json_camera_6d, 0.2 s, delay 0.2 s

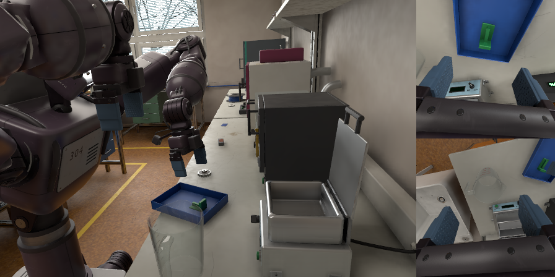R -167 -43 565, 7 95 30, 15 -31 94, 94. L -51 84 868, 22 96 20, 55 -29 78, 94. Camera 1336, -7 -95 -30
{"right": {"position": [-0.167, -0.043, 0.565], "rotation": [-0.986, 0.016, 0.167, 0.154, -0.311, 0.938], "gripper": 0.094}, "left": {"position": [-0.051, 0.084, 0.868], "rotation": [-0.805, 0.058, 0.591, 0.553, -0.289, 0.781], "gripper": 0.094}}

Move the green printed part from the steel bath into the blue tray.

{"done": true}
